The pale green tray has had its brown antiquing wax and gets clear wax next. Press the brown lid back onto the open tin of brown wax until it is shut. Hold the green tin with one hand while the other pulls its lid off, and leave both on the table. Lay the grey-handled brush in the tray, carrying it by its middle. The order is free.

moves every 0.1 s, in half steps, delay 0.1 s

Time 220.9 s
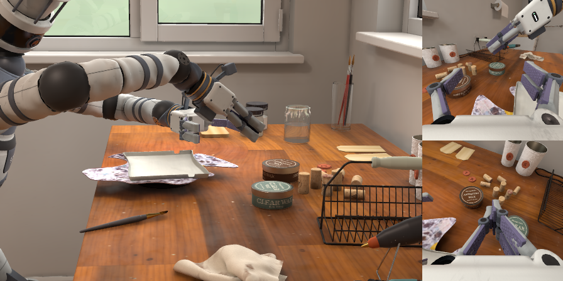C514 R524589619573562528544488411000e437556552 L506594645560502420420500440112e430597744

R500500500500500500540
R500504490500504500540
R502510476500512500540
R504520456500520500540
R504526444500528500540
R504530436500530500540
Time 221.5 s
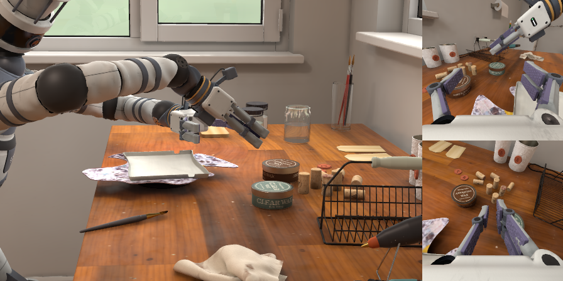C514 R525592611576562519532489406039e436557550 L506595645560502420420500440112e430597744

R506530434500532500540
R504528444500528500540
R504522456500522500537
R502512472500514500500
hold
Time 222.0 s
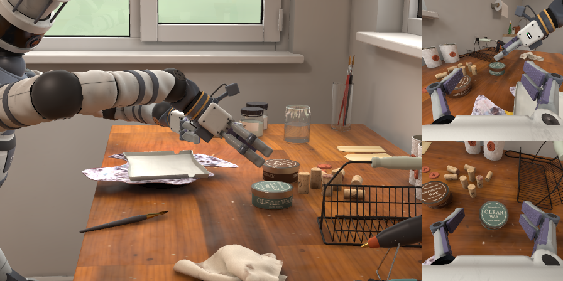C514 R526598599578562503513489401108e435559548 L506595645560502420420500440112e430597744

hold
hold
R514516500
R528534500
R536550500
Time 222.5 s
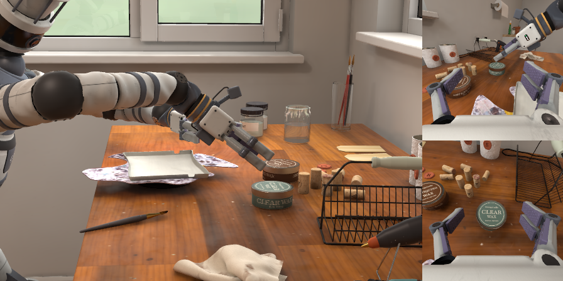C514 R529601598578562502511489401108e436560549 L506595645560502420420500440112e430597744

R532554500
R522550500
R512540500
R504524500
hold
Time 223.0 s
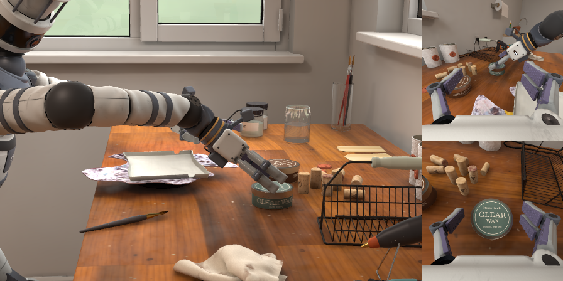C514 R534612599578562502511489401108e440565552 L506595645560502420420500440112e430597744

hold
hold
R500500500500500500462
hold
hold
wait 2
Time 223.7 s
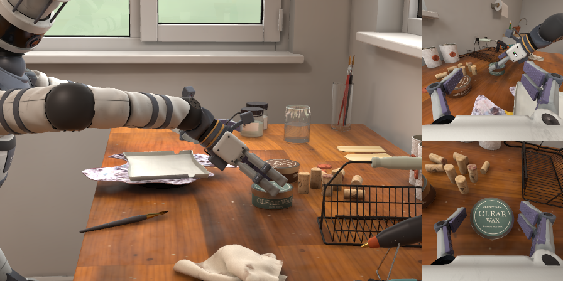C514 R534612599578562502511489401089e440565552 L506594645560502420420500440112e430597744

hold
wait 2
R498480504
R494460510
R488442528500494500500
R480438544500488500500
